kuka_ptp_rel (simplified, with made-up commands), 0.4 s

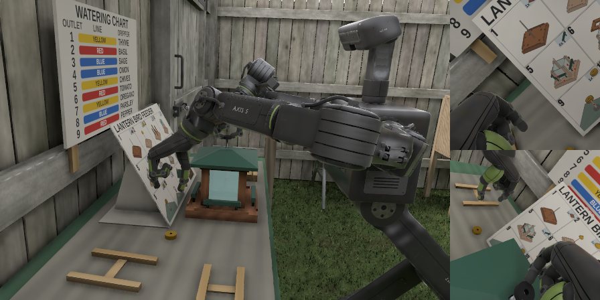R joints 97 28 -68 118 73 -90 62, 421 -9 1038, 2 4 -100, 90 44 3, 11, tips 18 28 106, 18 64 108, 6 45 63, -10 42 56, -22 41 51. L joints 112 51 -104 101 81 -61 42, 549 211 977, 0 -1 -100, -98 22 0, 27, tips 15 -18 124, 15 -76 125, 6 -43 74, -10 -40 66, -21 -39 60. Torso joints 329. Base. Camera 415 971 1271, 1 -97 -26, -100 -2 4

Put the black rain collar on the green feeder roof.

R: PTP_REL {A1 -0.63, A2 0.39, A3 0.01, A4 0.44, A5 -0.51, A6 0.67, A7 0.29}
R: GRIP(0.0)
L: GRIP(27.1)
